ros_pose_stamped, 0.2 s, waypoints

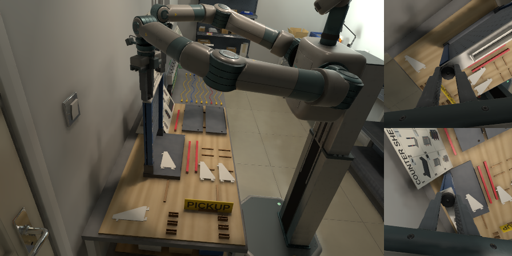R 752 -167 427, 0 0 -100, -85 53 0, 27. L 749 154 426, 0 0 -100, -42 -91 0, 27. Base. Camera 550 1064 861, 1 -85 -53, -100 -6 7
right_pose: {position: {x: 0.7522, y: -0.1666, z: 0.4273}, orientation: {x: -0.484, y: 0.875, z: 0.000, w: 0.001}}
right_gripper: {position: 0.0268}
left_pose: {position: {x: 0.7487, y: 0.1542, z: 0.4262}, orientation: {x: 0.977, y: -0.213, z: -0.002, w: 0.002}}
left_gripper: {position: 0.0268}
base: {forward: 0.0000, left: 0.0000, turn_left: 0.000}

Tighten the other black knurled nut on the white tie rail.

right_pose: {position: {x: 0.7525, y: -0.1671, z: 0.4272}, orientation: {x: -0.461, y: 0.888, z: 0.000, w: 0.001}}
right_gripper: {position: 0.0408}
left_pose: {position: {x: 0.7483, y: 0.1543, z: 0.4262}, orientation: {x: 0.971, y: -0.239, z: -0.002, w: 0.002}}
left_gripper: {position: 0.0418}
base: {forward: 0.0001, left: 0.0000, turn_left: 0.000}
